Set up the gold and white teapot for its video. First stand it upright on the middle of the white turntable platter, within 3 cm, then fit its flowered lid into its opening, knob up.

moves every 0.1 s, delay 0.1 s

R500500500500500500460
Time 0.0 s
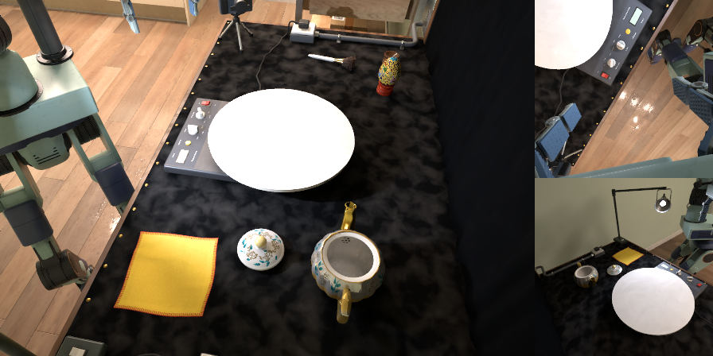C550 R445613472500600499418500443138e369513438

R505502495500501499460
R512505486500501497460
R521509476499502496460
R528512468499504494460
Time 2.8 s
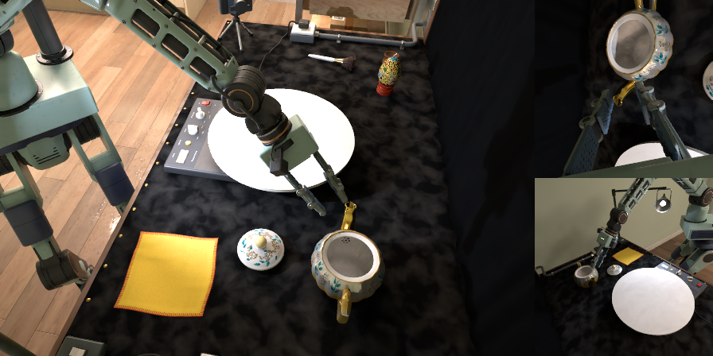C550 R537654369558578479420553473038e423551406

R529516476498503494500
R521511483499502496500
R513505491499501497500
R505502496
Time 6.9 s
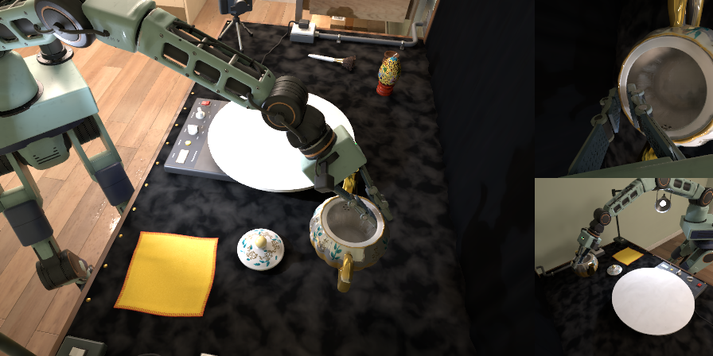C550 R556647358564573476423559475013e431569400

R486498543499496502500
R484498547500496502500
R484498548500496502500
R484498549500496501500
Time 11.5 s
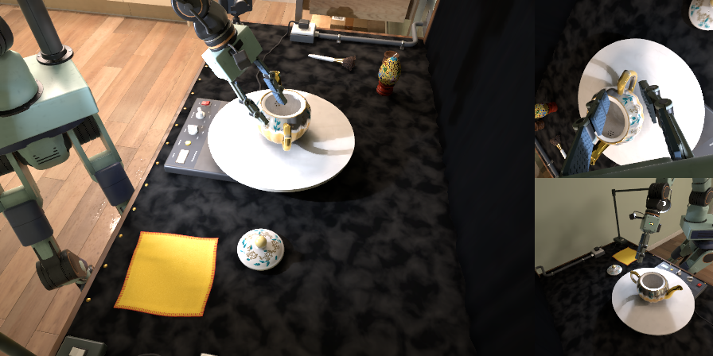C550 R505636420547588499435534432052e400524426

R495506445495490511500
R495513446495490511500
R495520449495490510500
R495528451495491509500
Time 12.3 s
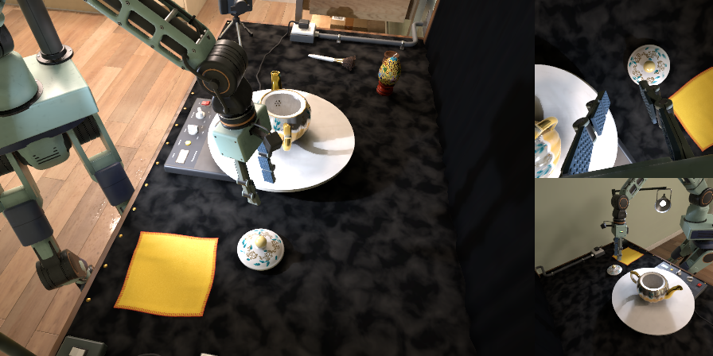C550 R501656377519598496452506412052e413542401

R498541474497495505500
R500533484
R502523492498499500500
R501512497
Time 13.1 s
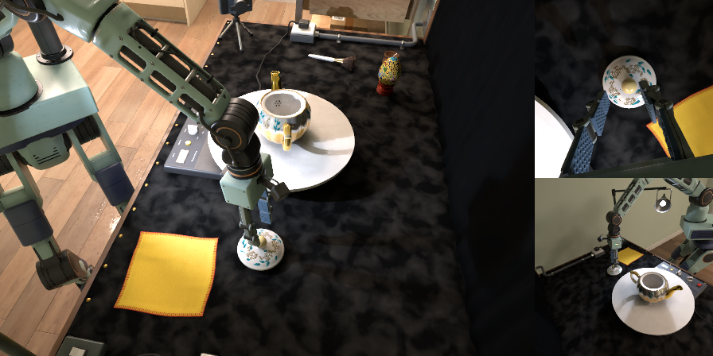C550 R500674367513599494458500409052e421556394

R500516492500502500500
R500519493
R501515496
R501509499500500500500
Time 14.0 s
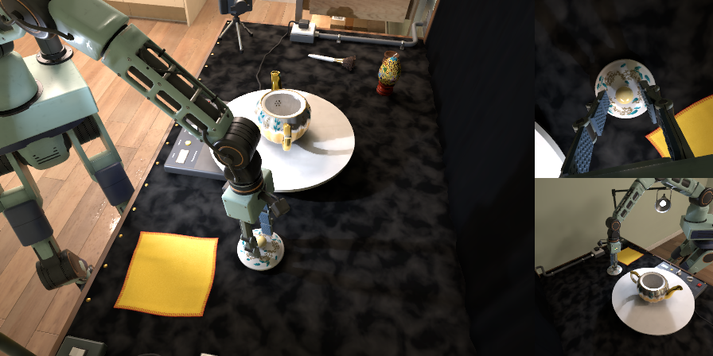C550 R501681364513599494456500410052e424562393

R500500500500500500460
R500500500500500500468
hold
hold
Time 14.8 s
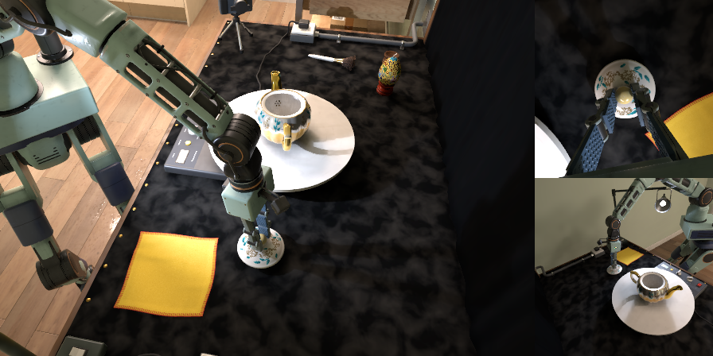C550 R501678365513599494456500410026e423560393

R501453509
R501456511
R501467510
R501483506
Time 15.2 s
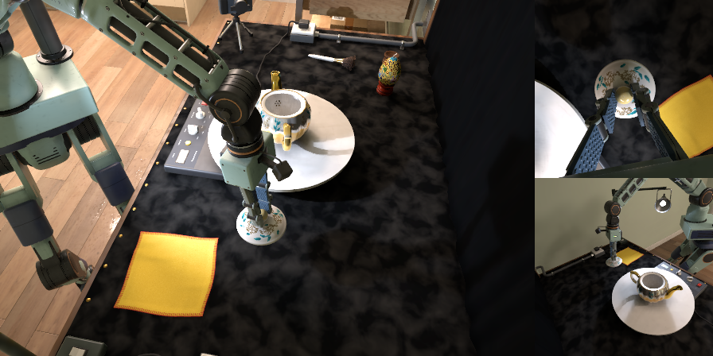C550 R501659368513599494456500410026e418550397

R501494502
hold
hold
R501491508500499500500
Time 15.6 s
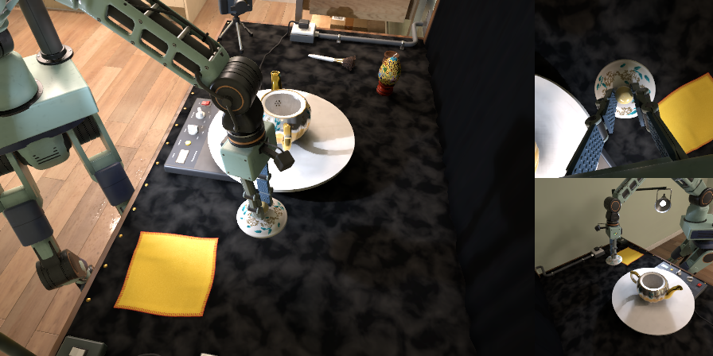C550 R501656369512599494456500410026e417548398

R503481516500497500500
R504471526500494500500
R505467531500493500500
R506465536500493500500
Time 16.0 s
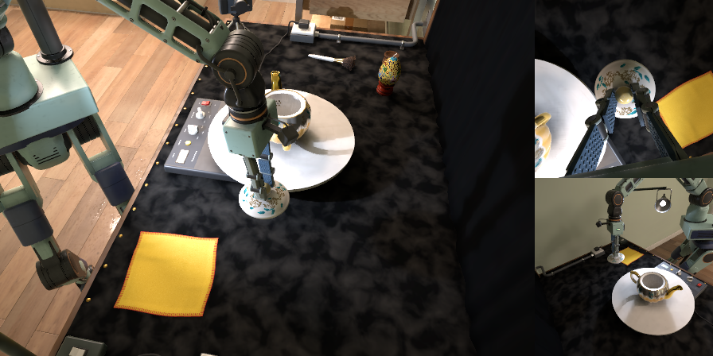C550 R502649376513599494461500408026e416544401

R506466540500492501500
R507470543500491501500
R508476545501490500500
R508482547501489500500
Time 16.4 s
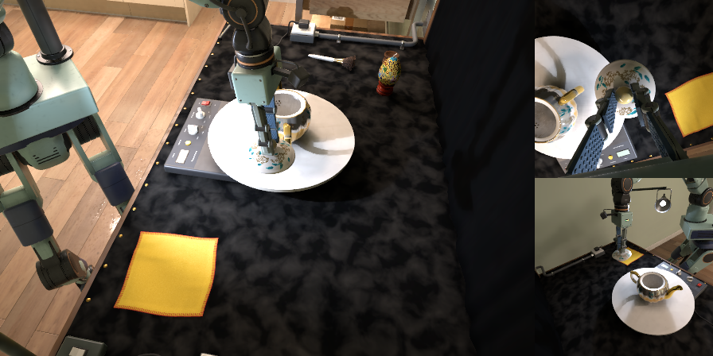C550 R506633396513599496474500403026e414538409

R508486549500489500500
R508492551500489500500
R508497551500490500500
R508500550501490500500
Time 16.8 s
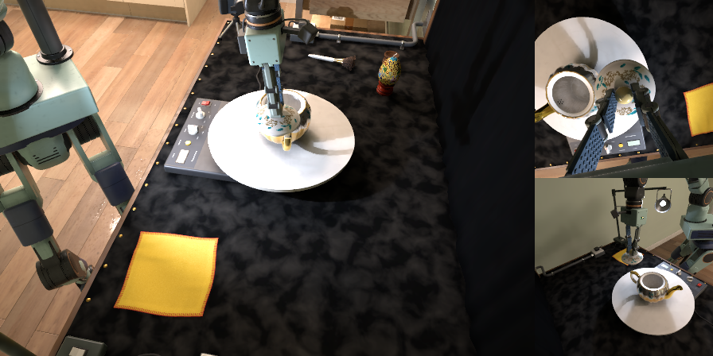C550 R510628417514599498491500400026e415537417

R508501546501490500500
R506501535500492500500
R504500522500495499500
R501500511
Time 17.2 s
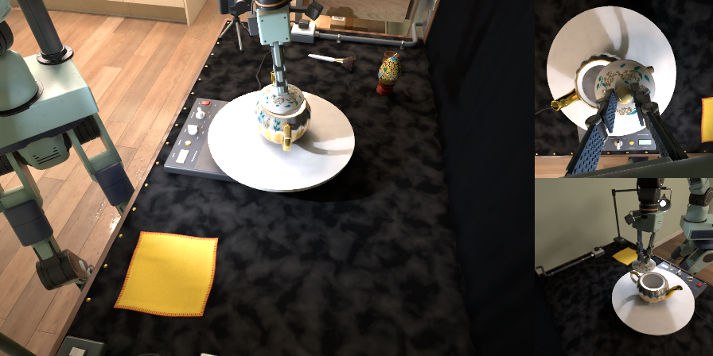C550 R513629435513599500504500400026e418539423

hold
hold
hold
R501504509
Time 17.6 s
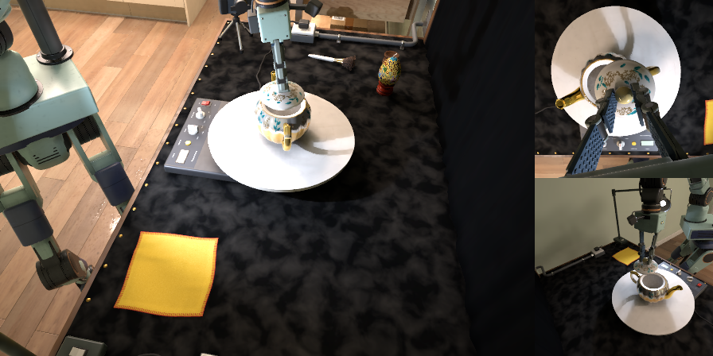C550 R513629437514599501505500400026e418539424

R503509519
R504513525
R503516523
R502519515
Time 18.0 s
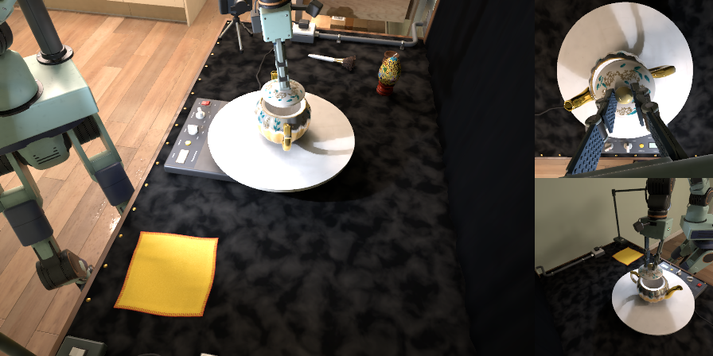C550 R514633445514599501505500400026e421541427

R501520507
R500517501
R499513500
R500510500
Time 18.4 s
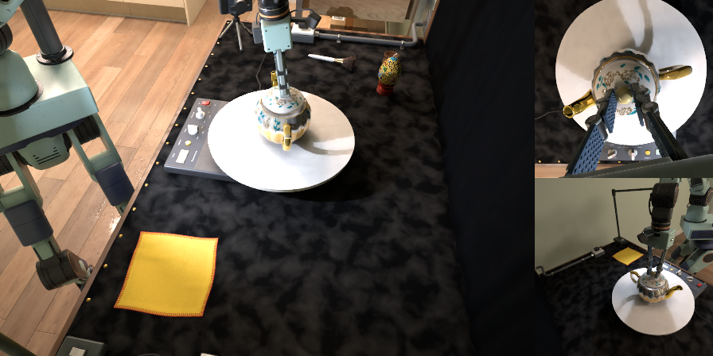C550 R515641448514599501505500400026e423544429

R500508499
hold
hold
hold
R500502500500500501526
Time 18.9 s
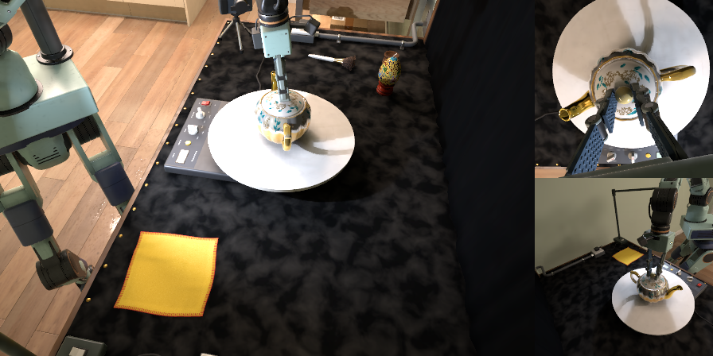C550 R515644448514599501505500400026e424544429

hold
R500501500500500500500
hold
hold
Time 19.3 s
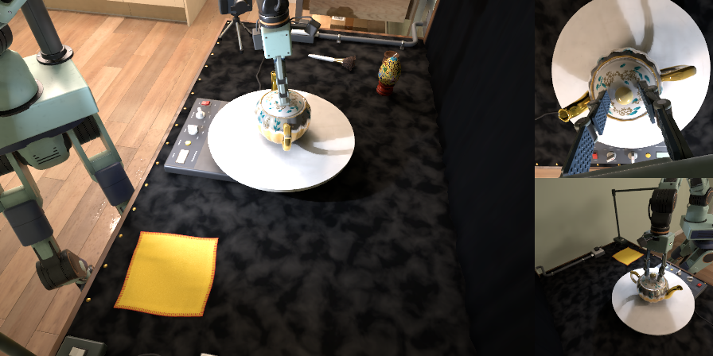C550 R515644448514599501505500400052e424545429

hold
R500499500500500500510
R500490500
R499479500500500500540
R495468500500500500538
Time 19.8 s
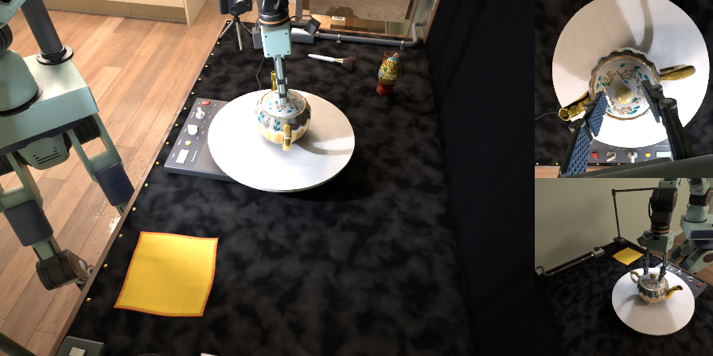C550 R515643448514599501505500400062e424544429

R491461499
R485459499
R481462498
R482470498
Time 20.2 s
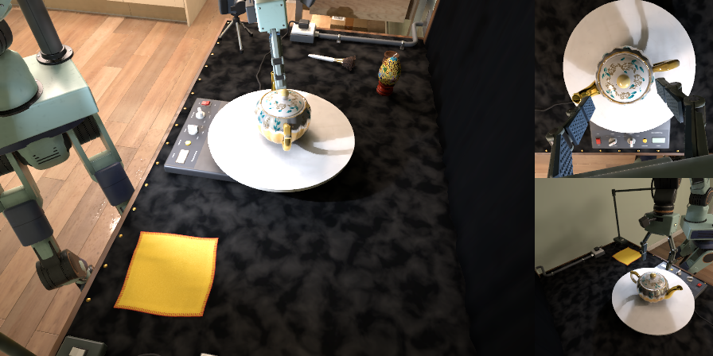C550 R511627448514599501505500400100e417537429

R487478499
R493489500
R498497500
hold
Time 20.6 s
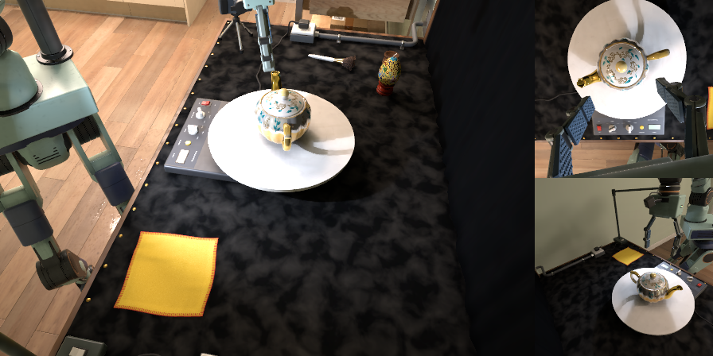C550 R505617447514599501505500400100e410531429

hold
hold
hold
hold
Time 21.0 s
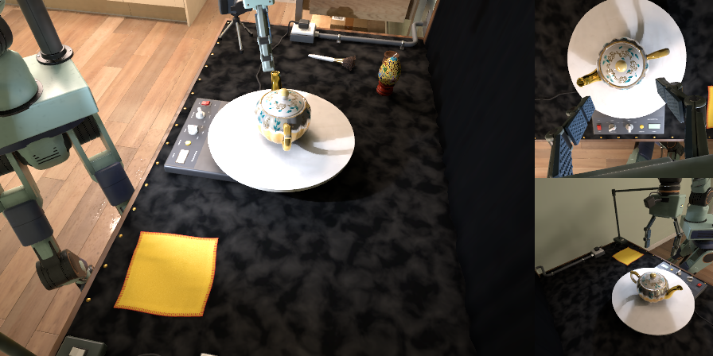C550 R505617447514599501505500400100e410531429

hold
hold
hold
hold
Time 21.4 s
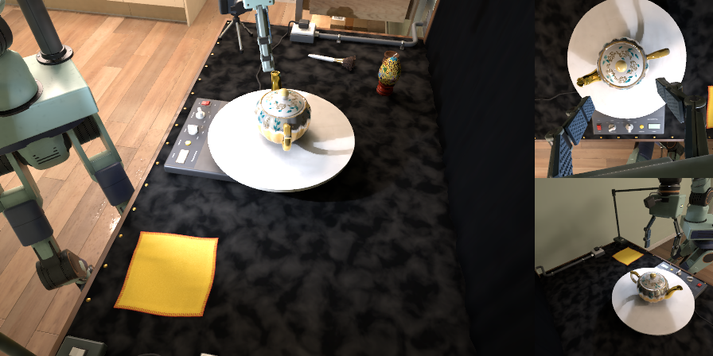C550 R505617447514599501505500400100e410531429

done
